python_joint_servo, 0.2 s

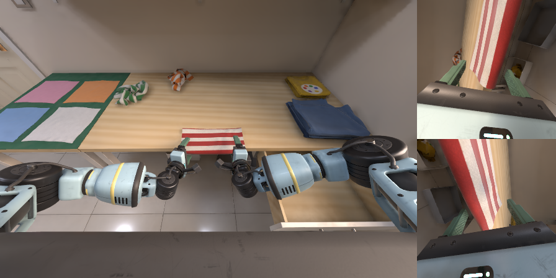R joints 97 27 -120 107 -13 -83 29, 556 -120 784, 94 0 -34, 34 0 94, 88. L joints 85 34 -105 109 -24 -67 18, 545 93 785, 92 -21 -34, -35 0 -94, 88. Torso joints 406. Base. Head 0 52. Camera 189 0 1305, 62 0 -78, 0 -100 0
right.servo_j([1.697, 0.473, -2.098, 1.863, -0.227, -1.444, 0.510])
right.gripper.move(0.088)
left.servo_j([1.479, 0.600, -1.831, 1.902, -0.414, -1.177, 0.321])
left.gripper.move(0.088)
torso.move(0.406)
base.move(0.000, 0.000, 0.000)
head.move(0.000, 0.899)

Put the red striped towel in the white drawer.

right.servo_j([1.696, 0.474, -2.098, 1.866, -0.228, -1.447, 0.509])
right.gripper.move(0.075)
left.servo_j([1.476, 0.602, -1.831, 1.908, -0.417, -1.181, 0.319])
left.gripper.move(0.076)
